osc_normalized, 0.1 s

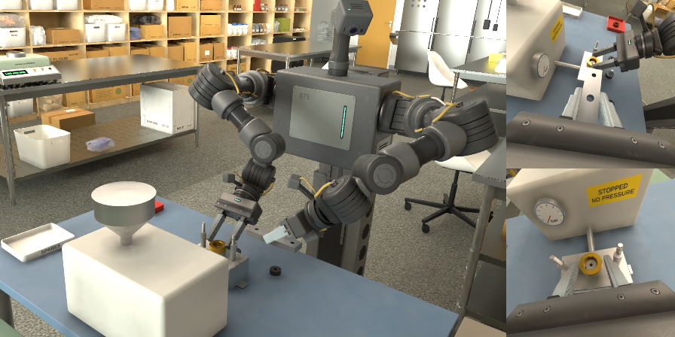R 609 -1 933, 78 3 -63, 4 -100 0, 48. L 620 162 1011, 0 -77 -64, -100 0 0, 32. Base. Camera 1436 659 1516, -77 -53 -34, -58 81 5

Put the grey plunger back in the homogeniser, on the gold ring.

[-0.080, -0.005, 0.024, -0.003, 0.006, 0.001, 0.02, 0.000, 0.000, 0.000, 0.000, 0.000, 0.000, 1.00, 0.000, 0.000, 0.000]
